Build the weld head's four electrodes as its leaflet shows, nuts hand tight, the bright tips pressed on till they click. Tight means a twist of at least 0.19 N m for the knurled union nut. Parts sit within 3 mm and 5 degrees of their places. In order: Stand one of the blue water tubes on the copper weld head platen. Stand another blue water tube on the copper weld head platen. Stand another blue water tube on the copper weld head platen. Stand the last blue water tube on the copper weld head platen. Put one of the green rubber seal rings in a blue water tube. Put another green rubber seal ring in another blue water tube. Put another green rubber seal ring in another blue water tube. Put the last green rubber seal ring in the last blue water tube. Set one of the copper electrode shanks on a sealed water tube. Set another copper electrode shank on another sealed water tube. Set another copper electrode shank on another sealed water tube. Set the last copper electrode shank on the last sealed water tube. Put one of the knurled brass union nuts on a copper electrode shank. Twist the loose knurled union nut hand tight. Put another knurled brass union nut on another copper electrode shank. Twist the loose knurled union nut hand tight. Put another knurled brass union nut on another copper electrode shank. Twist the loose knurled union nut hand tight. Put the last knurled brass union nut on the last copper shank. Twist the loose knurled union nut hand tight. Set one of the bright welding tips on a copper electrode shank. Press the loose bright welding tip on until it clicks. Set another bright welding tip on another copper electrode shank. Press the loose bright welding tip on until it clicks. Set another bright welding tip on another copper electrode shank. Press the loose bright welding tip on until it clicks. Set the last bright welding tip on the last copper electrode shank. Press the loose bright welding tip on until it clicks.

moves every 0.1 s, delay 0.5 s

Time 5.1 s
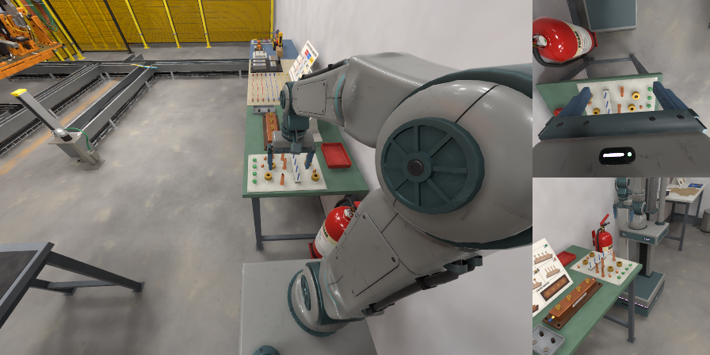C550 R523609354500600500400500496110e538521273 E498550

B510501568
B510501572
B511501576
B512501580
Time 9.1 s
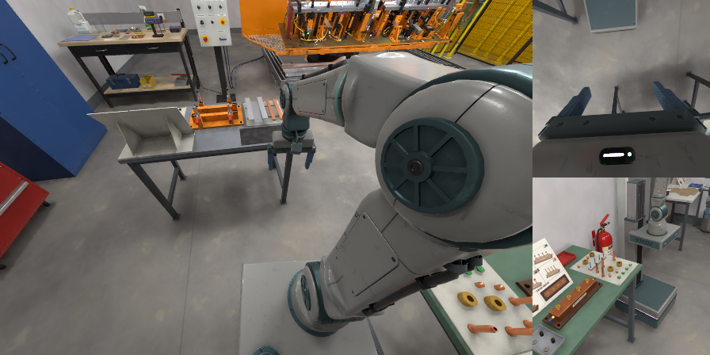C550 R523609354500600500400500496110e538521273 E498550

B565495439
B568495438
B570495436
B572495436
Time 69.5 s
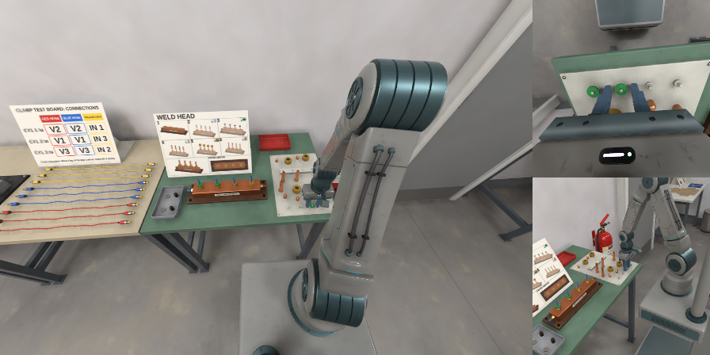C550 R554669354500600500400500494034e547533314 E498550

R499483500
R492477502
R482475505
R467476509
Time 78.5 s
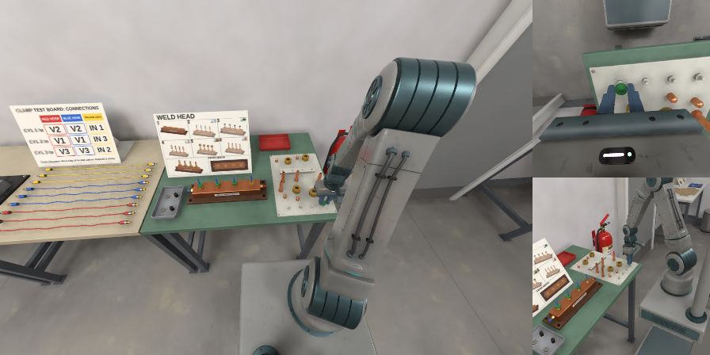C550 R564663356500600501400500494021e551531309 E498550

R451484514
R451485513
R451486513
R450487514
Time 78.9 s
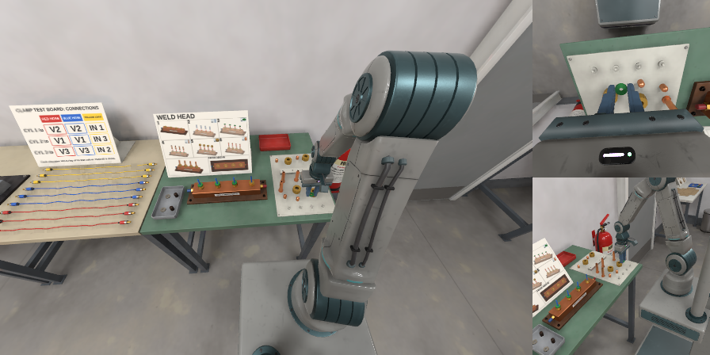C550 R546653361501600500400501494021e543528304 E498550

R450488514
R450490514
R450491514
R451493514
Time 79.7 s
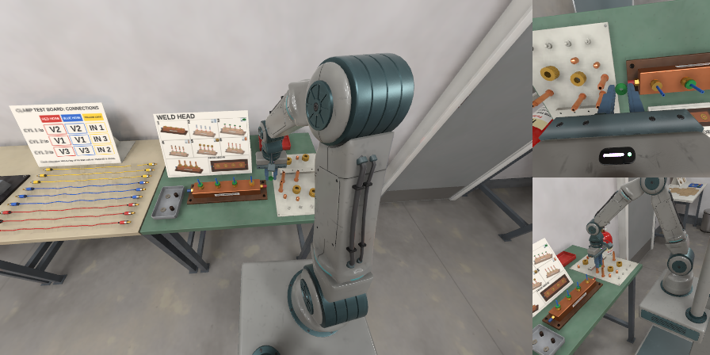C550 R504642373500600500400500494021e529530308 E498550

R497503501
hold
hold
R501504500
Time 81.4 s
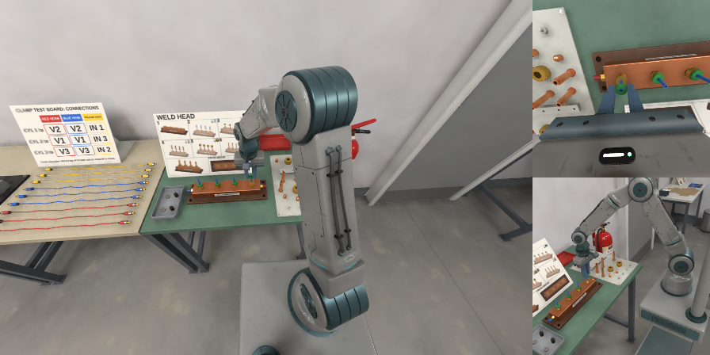C550 R488648377500600500400500494021e521536316 E498550

R501506500
R500503500500500500513
hold
hold
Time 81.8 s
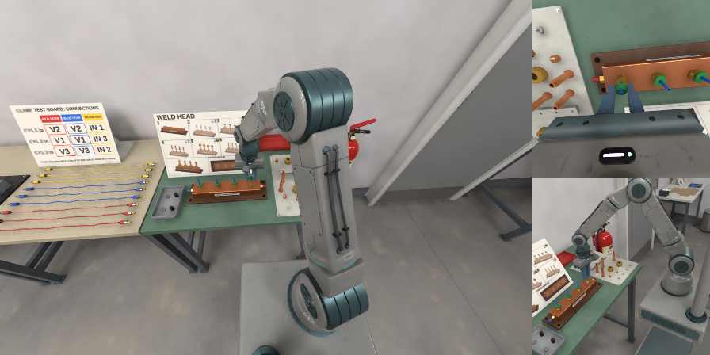C550 R488653377500600500400500494021e520538319 E498550

hold
R500499500
R500493500
R500486500
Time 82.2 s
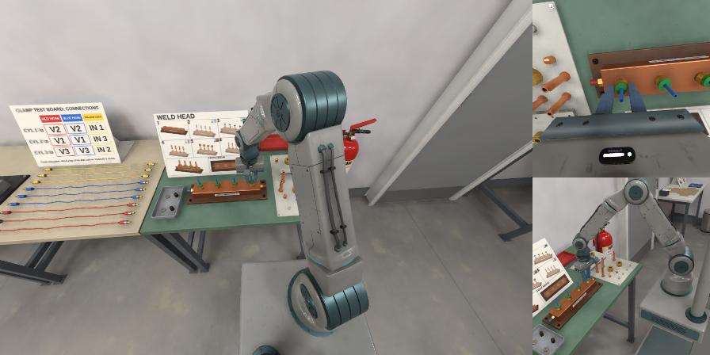C550 R488655377500600500400500494034e520539320 E498550

R501475500
R502469500
R509473499
R519483499
R533494500
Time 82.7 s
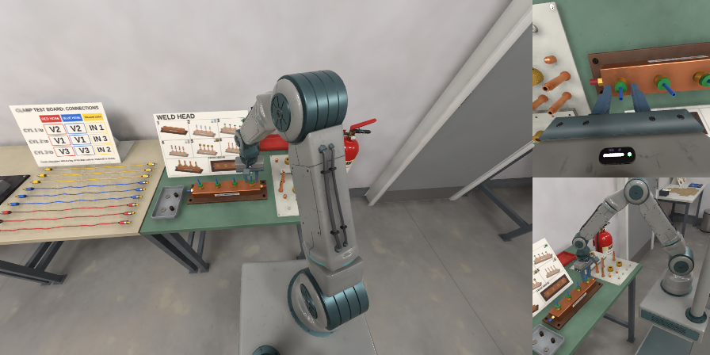C550 R488654377500600500400500494034e520538319 E498550

R544502500500500500496
R548508499
R547511499
R541513499
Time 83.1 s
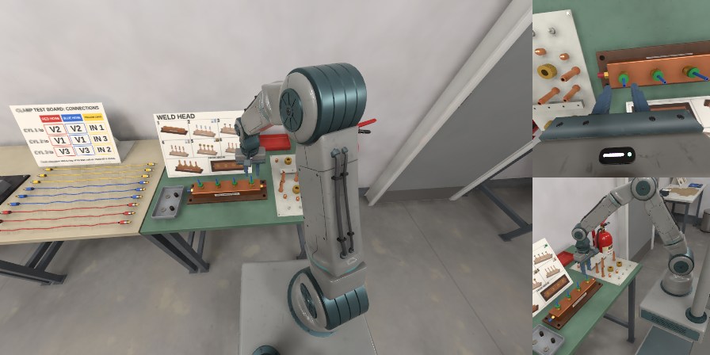C550 R492642377500600500400500494034e524533312 E498550

R534514499
R522513499
R511510499
R504506500
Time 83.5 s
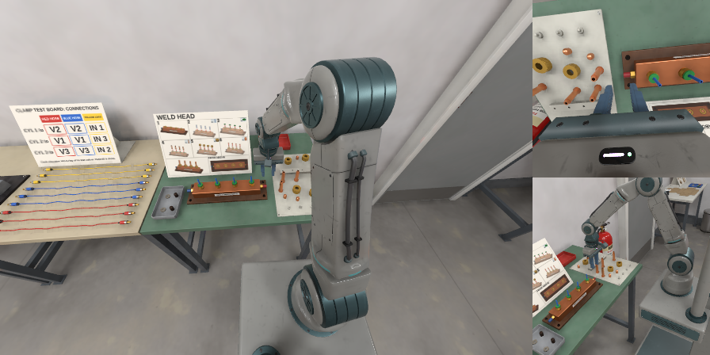C550 R509644377500600500400500494030e529531311 E498550

hold
hold
hold
R499507500
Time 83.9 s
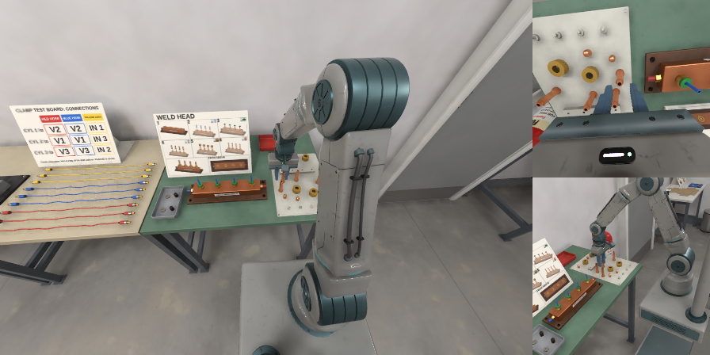C550 R521650376500600500400500494030e534532313 E498550

R499515500
R500524501
R500526500
R500519500
R500508500
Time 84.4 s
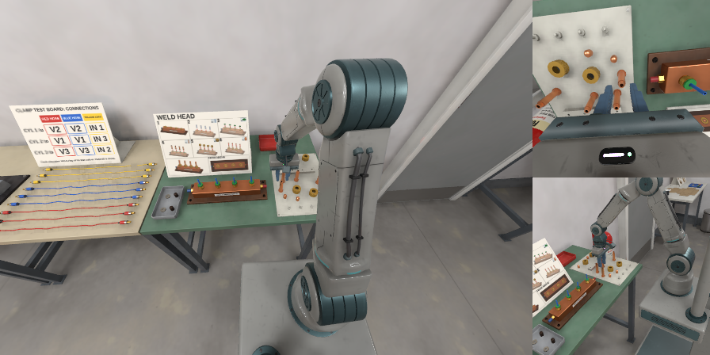C550 R522651376500600501400500494030e534533314 E498550

hold
hold
R500500500500500500470
hold
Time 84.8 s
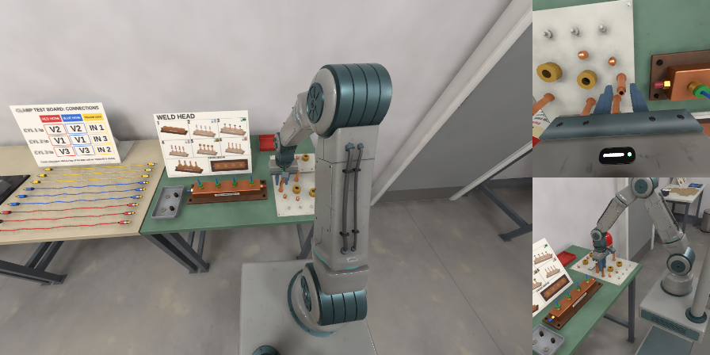C550 R521659376500600500400500494030e533536319 E498550

hold
hold
R500498500
R500492500
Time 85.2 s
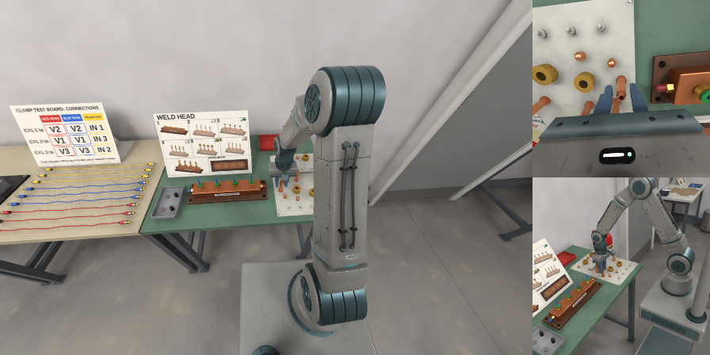C550 R522661377500600500400500494028e533536320 E498550

R499483500
R493470500
R485460499
R473458499
R464463499
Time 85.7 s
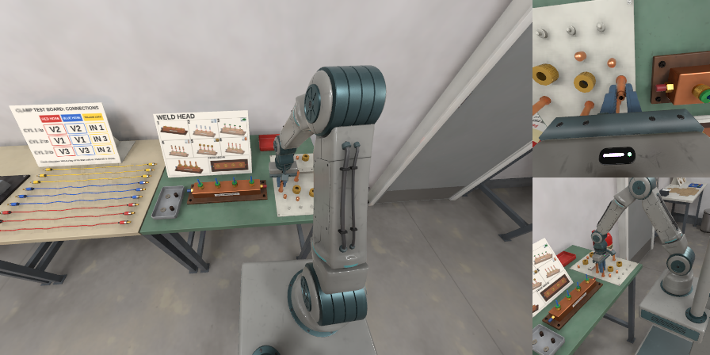C550 R522661376500600500400500494015e533536320 E498550

R457470499
R454475498
R451479497
R449483498
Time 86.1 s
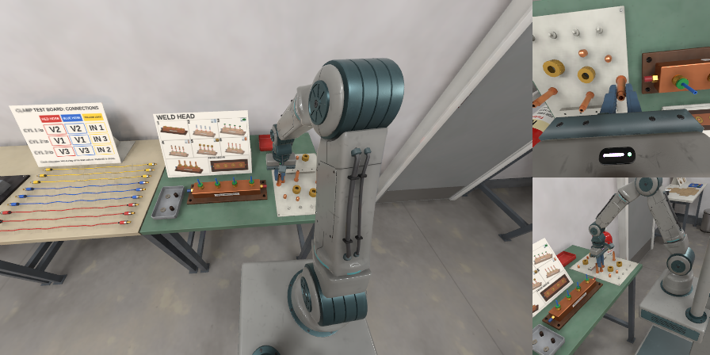C550 R517647376500600501400500494015e533532313 E498550

R448487498
R448490498
R447492497
R447493498
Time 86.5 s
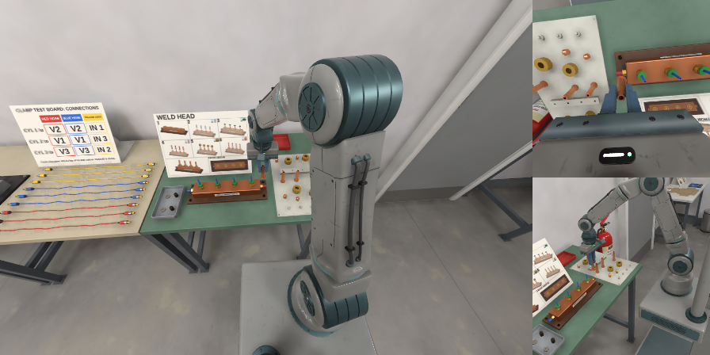C550 R496634376500600500400500494015e527530307 E498550

R447496498
R447498498
R447500497
R447502497
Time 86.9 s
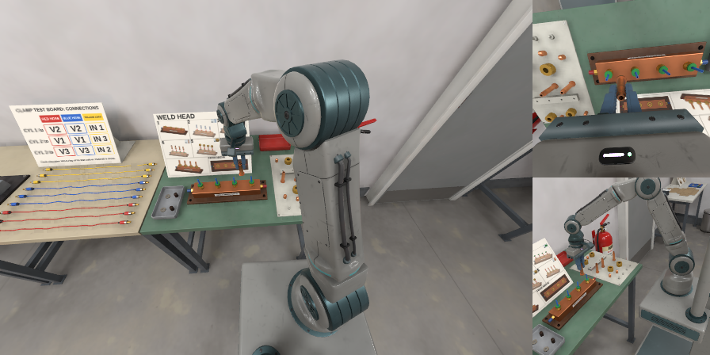C550 R476629375500600500400500494015e521532309 E498550

R452506498
R460508498
R474509499
R486509499
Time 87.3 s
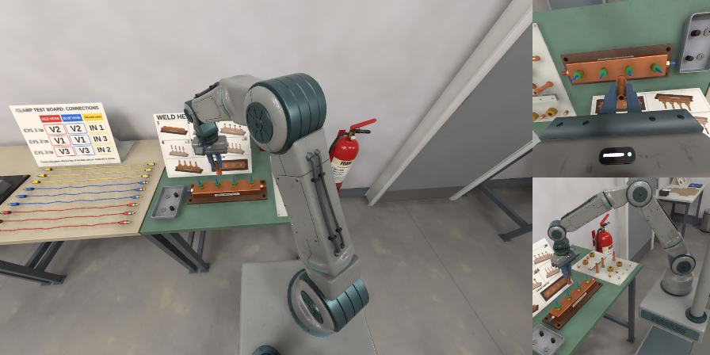C550 R450628374500600500400500494015e507539314 E498550

R495505500
hold
R500500500
hold
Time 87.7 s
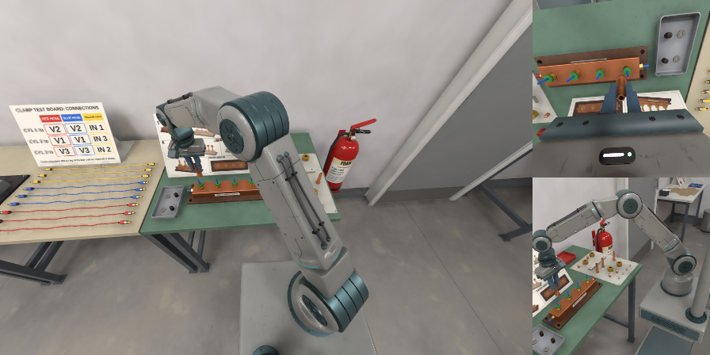C550 R433631373500600500400500494015e497547318 E498550

hold
R500503500
R500508500
R500510500
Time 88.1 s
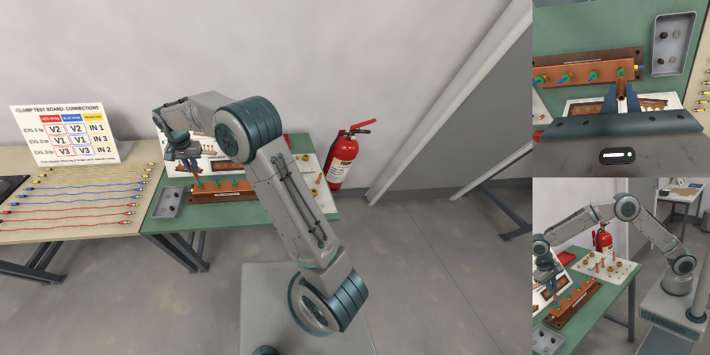C550 R432633373500600500400500494015e496548319 E498550

R501510500
R501514500e501503505
R500520500e500505506
R500518500
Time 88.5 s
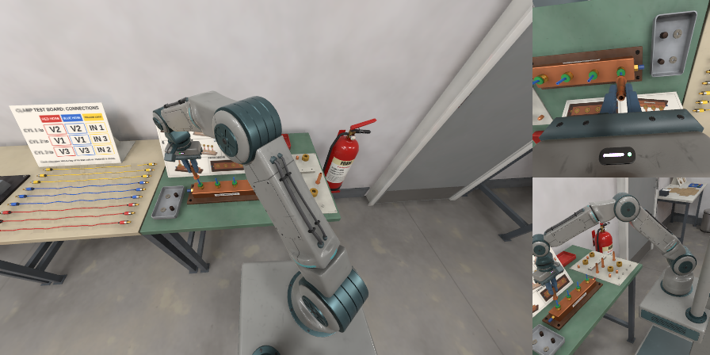C550 R432634373500600500400500494015e496548319 E498550

R500513499
R500506500
hold
hold
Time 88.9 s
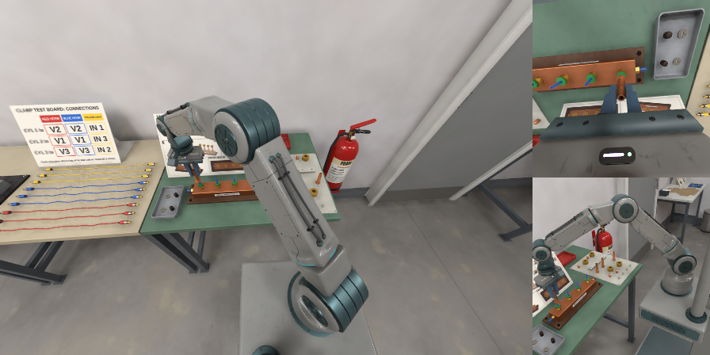C550 R432640373500600500400500494015e495550320 E498550

hold
hold
R500500500500500500515
hold
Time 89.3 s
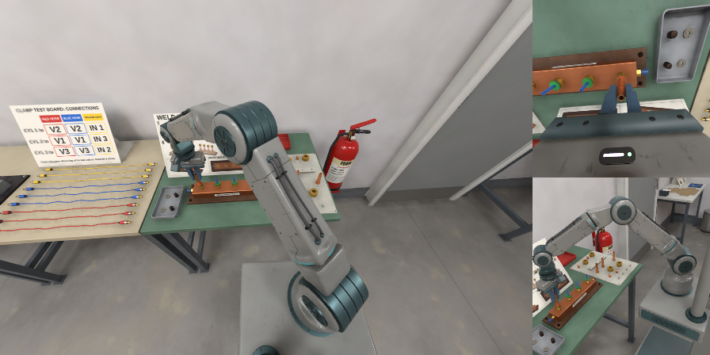C550 R432645373500600500400500494015e494552322 E498550

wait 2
R501499500
R501491500
R501482500
R503474500
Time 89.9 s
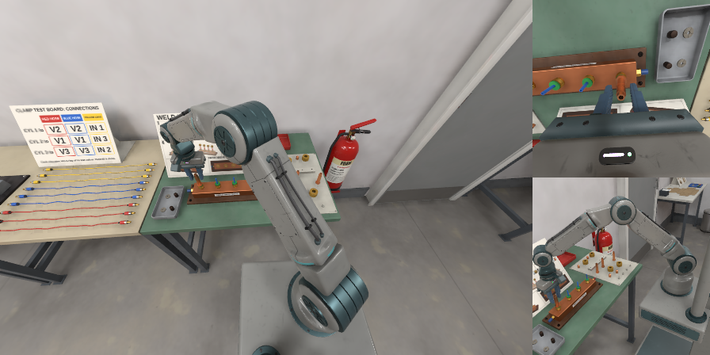C550 R432645373500600500400500494030e494552322 E498550

R508471501
R523478505
R539489508
R550498510
R554501510
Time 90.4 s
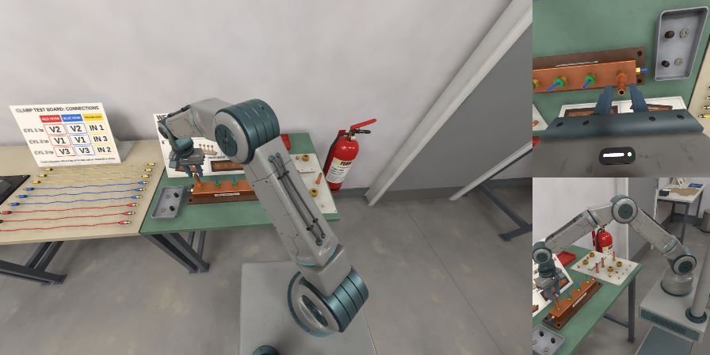C550 R432640373500600500400500494030e495550321 E498550

R556504510
R556505510
R556507511
R555508510
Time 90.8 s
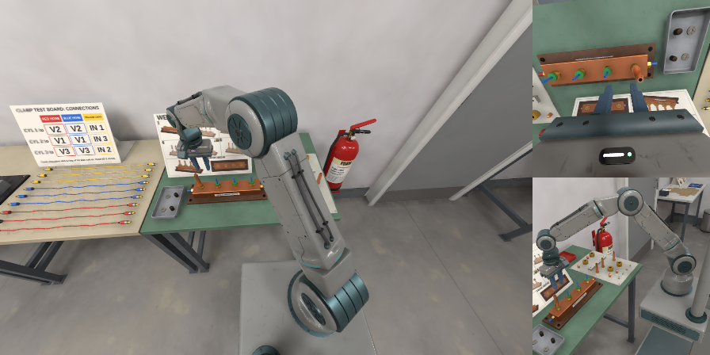C550 R444632376500600500400500494030e502544318 E498550

R555509510
R555510511
R555511511
R555512510
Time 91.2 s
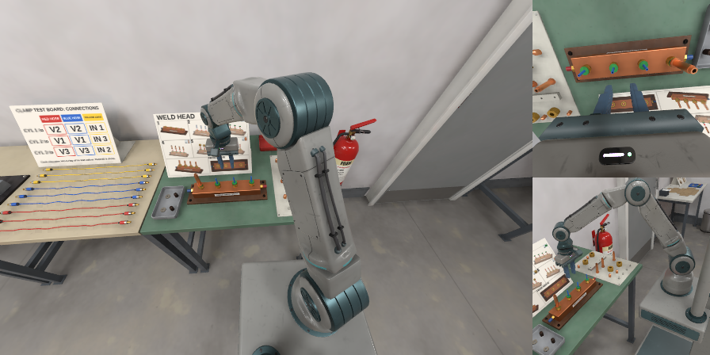C550 R471635380500600500400500494030e516537316 E498550

R554513510
R553515510
R549517510
R542518508
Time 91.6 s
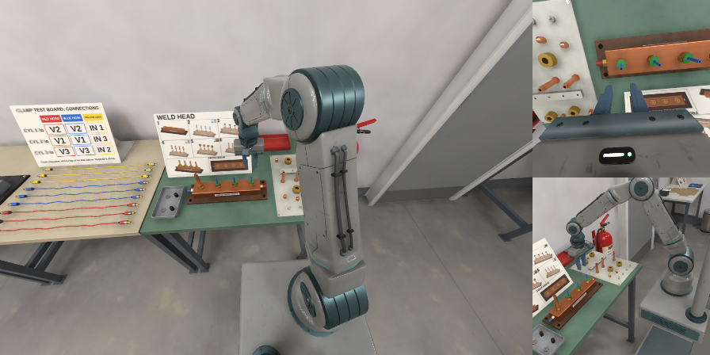C550 R491638384500600500400500494030e523535316 E498550

R528515505
R515512503
R506507501
hold
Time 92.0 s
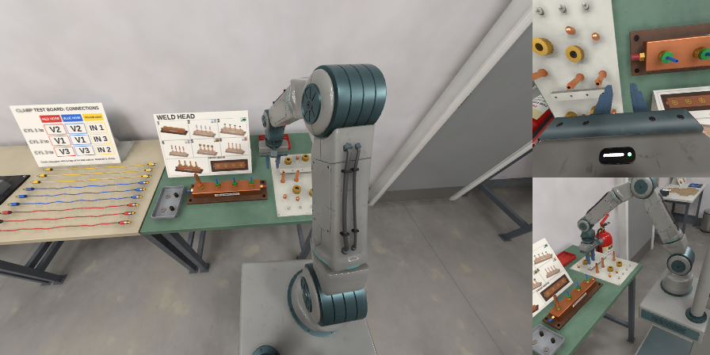C550 R516645389500600500400500494030e534536319 E498550

hold
hold
hold
R500507500
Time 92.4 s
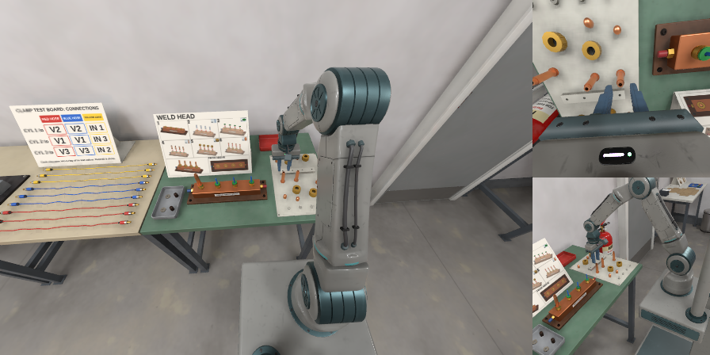C550 R525651390500600500400500494030e537538322 E498550

R500515500
R500524500
R500527499
R500519499
R500508500
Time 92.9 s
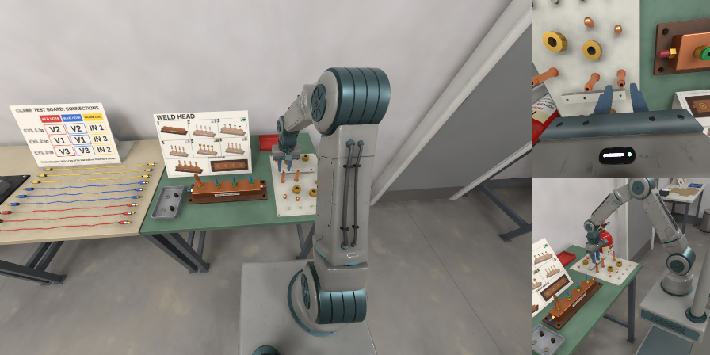C550 R525652391500600501400500494030e536538323 E498550

hold
hold
R500500500500500501470
hold
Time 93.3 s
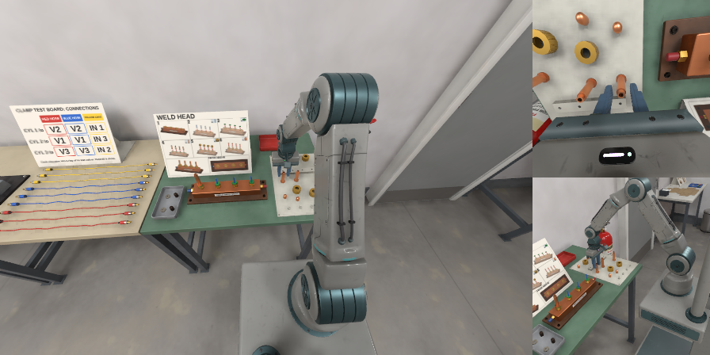C550 R525661390500600500400500494030e536541327 E498550

R500500500500500500500
hold
R500498500
R500492500
